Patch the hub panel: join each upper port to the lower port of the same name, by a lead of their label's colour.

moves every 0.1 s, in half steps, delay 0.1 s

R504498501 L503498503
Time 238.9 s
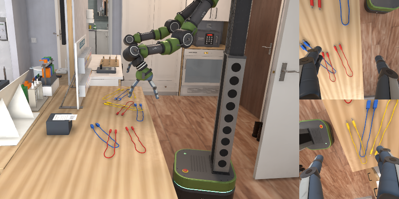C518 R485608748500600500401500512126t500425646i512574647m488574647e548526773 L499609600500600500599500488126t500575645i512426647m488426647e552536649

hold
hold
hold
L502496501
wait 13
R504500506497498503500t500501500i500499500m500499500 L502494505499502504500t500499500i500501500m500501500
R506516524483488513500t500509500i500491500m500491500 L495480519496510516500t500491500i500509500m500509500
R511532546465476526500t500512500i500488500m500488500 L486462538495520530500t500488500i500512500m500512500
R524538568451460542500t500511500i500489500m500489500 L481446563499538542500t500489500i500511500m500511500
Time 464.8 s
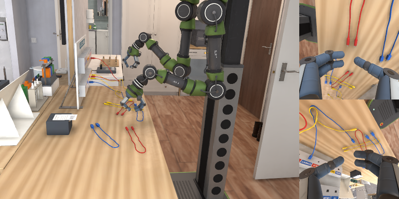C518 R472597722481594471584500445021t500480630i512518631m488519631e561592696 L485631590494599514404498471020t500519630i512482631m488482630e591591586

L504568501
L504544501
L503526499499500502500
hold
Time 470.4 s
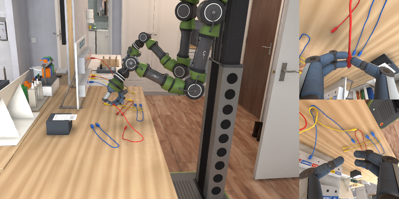C518 R471597722481594471584500445021t500480630i512518631m488519631e561592696 L455617584484597516428500431005t500511628i512489630m488489630e559591586

L438466487
L461478493
hold
hold
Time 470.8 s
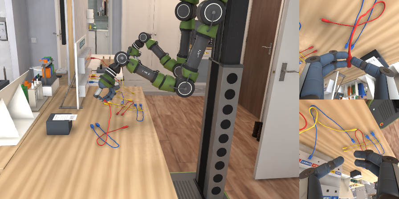C518 R471597722481594471584500445021t500480630i512518631m488519631e561592696 L447613582483597517432500427005t500511628i512489630m488489630e550589586

hold
hold
hold
hold
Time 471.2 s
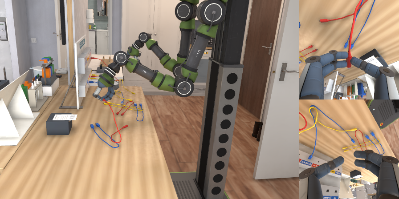C518 R472597722481594471584500445021t500480630i512518631m488519631e561592696 L447613582483597516432500427005t500511628i512489630m488489630e550589586

B500498500
B500494500
B500487500
B500480500
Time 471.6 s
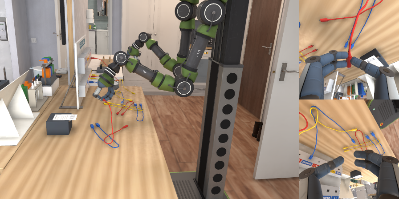C518 R471597723481594471584500445021t500480630i512518631m488519631e561592697 L447613583483597517432500427005t500511628i512489630m488489630e549589587

B500472500
B500466500
B500460500
B500455500
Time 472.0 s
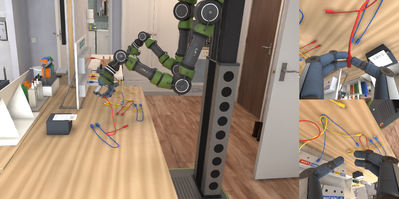C518 R470597736481594471584500445021t500480630i512518631m488519631e560592708 L445613596483597517432500427005t500511628i512489630m488489630e548589599

B500450500
B500446500
B500442500
B500438500
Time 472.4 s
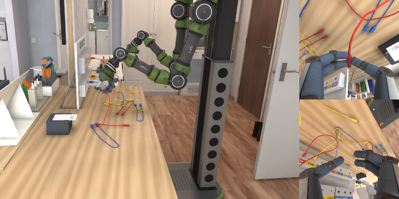C518 R467597761481594471584500445021t500480630i512518631m488519631e556592736 L442613622483597517432500427005t500511628i512489630m488489630e545589626

B500435500
B500433500
B499432500
Lt500493497i500507495m500507496 B499432500
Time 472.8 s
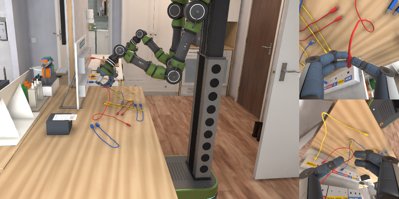C518 R463597787481594471584500445021t500480630i512518631m488519631e554592757 L439613648483597517432500427005t500511628i512489630m488489630e542589648

B500432500
B500433500
B500435501
B500437501
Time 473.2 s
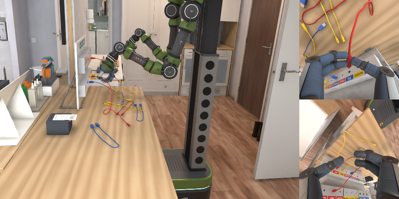C518 R460597817481594471584500445021t500480630i512518631m488519631e550592787 L436613677483597516432500427005t500511629i512489630m488489630e538589678

B500440500
B500444500
B500448500
B500452500
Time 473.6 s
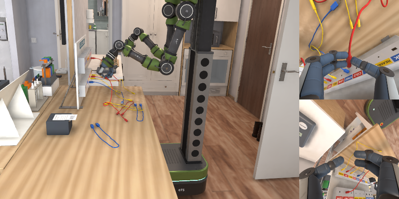C518 R456597845481594471584500445021t500480630i512518631m488519631e546592819 L432613706483597516432500427005t500511629i512489630m488489630e535589710

B500458500
B500464500
B500470500
B500477500
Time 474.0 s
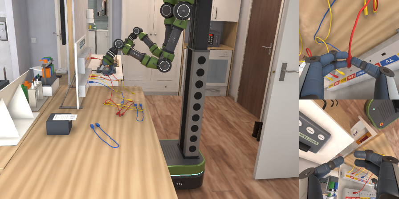C518 R454597860481594471584500445021t500480630i512518631m488519631e544592832 L430613721483597516432500427005t500511629i512489630m488489630e533589723

B500484500
B500490500
hold
hold
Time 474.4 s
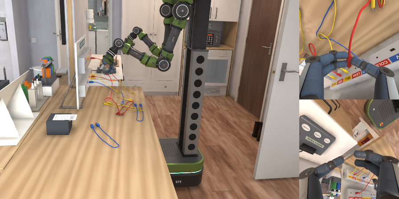C518 R453597866481594471584500446021t500480630i512518631m488519631e543592840 L429613727483597516432500427005t500511629i512489630m488489630e532589731

hold
hold
hold
L489504519498490499500
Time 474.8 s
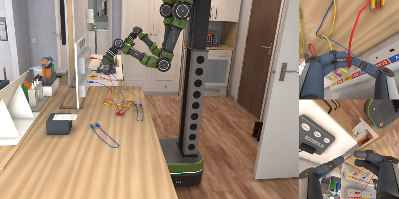C518 R454597866481594471584500446021t500480630i512518631m488519631e543592840 L429613726483597517432500427005t500511629i512489630m488489630e532589731

L475512536497478498500
L466520550496460492500
L464524553493444488500
L465526551493432486500
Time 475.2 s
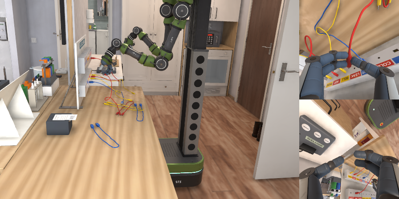C518 R454597866481594471584500445021t500480630i512518631m488519631e543592840 L426615732483598513442501418005t500511629i512489630m488489630e528588732

L467528548491426484500
L468530544491424484500
L464536539494426484500
L457538529497436486500
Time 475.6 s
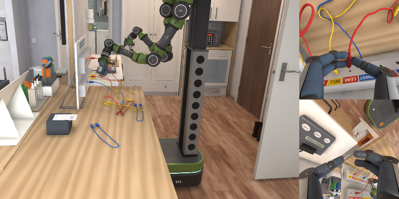C518 R453597866481594471584500445021t500480630i512518631m488519631e543592840 L420620739489599503479501402005t500511629i512489630m488489630e515582738

L450540520498450489500
L453534512500468493500
L463526504
L476516500
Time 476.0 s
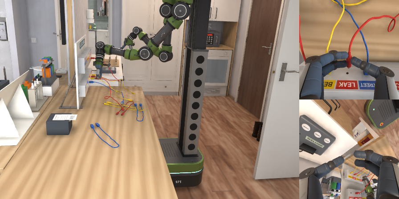C518 R453597866481594471584500445021t500480630i512518631m488519631e544592840 L412627743495600500506500400005t500511629i512489630m488489630e498571743

L484508499
hold
hold
L498500499
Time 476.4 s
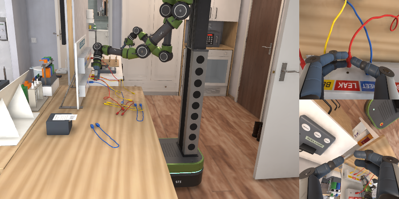C518 R454597866481594471584500445021t500480630i512518631m488519631e544592840 L410628743495600500507500400005t500511629i512489630m488489630e496569743

hold
hold
hold
hold
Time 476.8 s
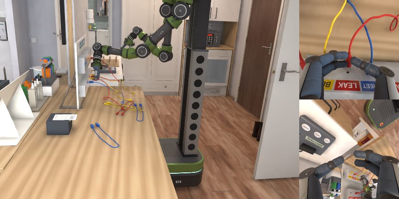C518 R453597866481594471584500445021t500480630i512518631m488519631e544592840 L409629743495600500507500400005t500511629i512489630m488489630e496569743

hold
hold
L497498498
L491498499t500489493i500511493m500510494
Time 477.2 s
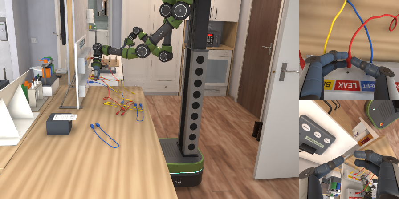C518 R454597866481594471584500445021t500480630i512518631m488519631e544592840 L409629743495600500507500400005t500511629i512489630m488489630e496569743

L486496500t500487492i500512493m500511494
L486498500i500513492m500512493
L486500500
L488502499499500502500
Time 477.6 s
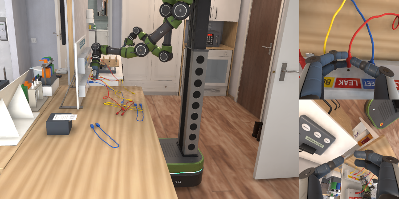C518 R453597866481594471584500445021t500480630i512518631m488519631e544592840 L407628743495600500507500400004t500511628i512489630m488489630e494567743

L492504497
L495504497
L497504498
L497502498
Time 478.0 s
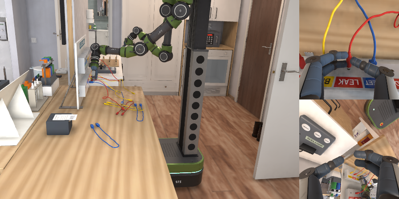C518 R454597866481594471584500445021t500480630i512518631m488519631e544592840 L405629742494600500507500400004t500511628i512489630m488489630e492565744

L498500499
L496498499501500503500
L494496498499500504500
L492496497498500506500
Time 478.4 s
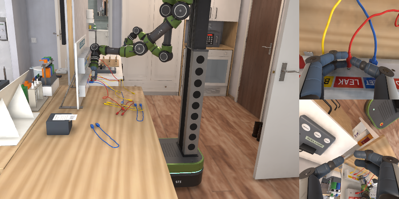C518 R454597866481594471584500445021t500480630i512518631m488519631e544592840 L404630742494600500507500400004t500511628i512489630m488490630e491564744

hold
L494496498
hold
hold
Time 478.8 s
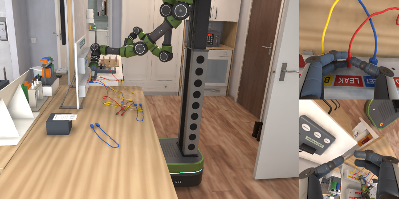C518 R454597866481594471584500445021t500480630i512518631m488519631e543592840 L404629742492600499507499400004t500511628i512489630m488490630e491564744

hold
L492498497501500503500t500482487i500518487m500517489
L486500495t500480485i500519486m500518488
L482500495m500519488
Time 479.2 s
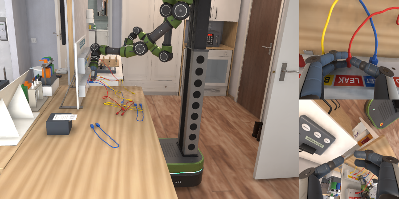C518 R454597866481594471584500446021t500480630i512518631m488519631e543592840 L403630742492600499507500400003t500510627i512489630m488490630e491564744

L477498494501500503500t500480484i500518489
hold
Lt500481485m500519488
L491498496
